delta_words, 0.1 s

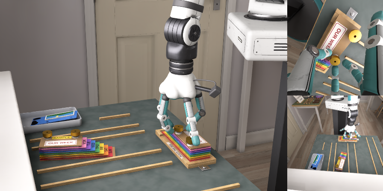R 92 435 964, 0 100 0, -100 0 3, 36, tips 0 -26 147, 107 -34 134, 16 21 146, -15 21 146, -112 -36 130. Base. Camera 1264, 0 34 94, 100 0 0

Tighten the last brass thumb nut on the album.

R left 1 down 1 ccw 25t500500500i505498495m500500500r500501500l498499498 B500500500
